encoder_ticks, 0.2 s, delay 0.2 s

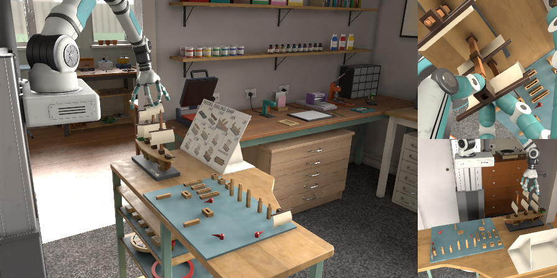R joints -48 41 93 -14 46 143, 485 403 320, 14 -11 -98, 8 -99 12, 18, tips 0 -18 147, 89 -29 145, 10 13 146, -10 14 146, -89 -29 145. Torso joints 938. Base. Camera -27 -1207 703, 42 85 -31, 90 -44 2
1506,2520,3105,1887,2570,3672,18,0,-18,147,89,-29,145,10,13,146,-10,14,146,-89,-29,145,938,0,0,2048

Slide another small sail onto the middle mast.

1538,2527,3096,1981,2567,3567,3,0,0,136,89,-29,145,13,0,141,-13,1,141,-89,-28,145,938,0,0,2048
